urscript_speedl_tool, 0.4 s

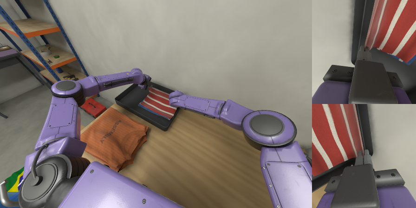R 143 523 534, 17 65 74, 36 -74 56, 6. L -46 513 651, 34 78 53, -42 63 -66, 2. Base. Head 22 48. Camera 1445, 0 74 67, 100 0 0

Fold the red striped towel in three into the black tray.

speedl(in_tool([0.005, -0.068, -0.022, 0.18, 0.00, 0.04]), a=5) # right
rq_move(242) # right
speedl(in_tool([0.001, 0.075, -0.013, -0.09, 0.00, 0.00]), a=5) # left
rq_move(255) # left
set_base([0.000, 0.000, 0.000])
set_head([0.00, 0.00])
